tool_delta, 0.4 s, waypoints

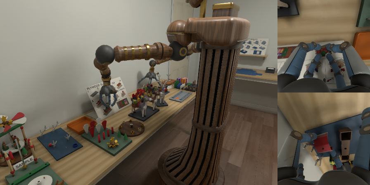R 127 656 1977, -11 99 8, -20 6 -98, 69, tips 0 -45 179, 141 0 162, 0 44 179, -140 0 162. L -266 599 1297, 1 100 0, 4 0 -100, 34, tips 0 27 178, 27 0 179, 0 -26 178, -26 0 179. Base. Camera 711, -1 35 93, 100 2 0

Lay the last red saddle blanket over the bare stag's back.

R489495412500500500485t500505499i492500506m500494499r507500505 L500500500500500500501t500500500i500500500m500500500r500500500 B500500500
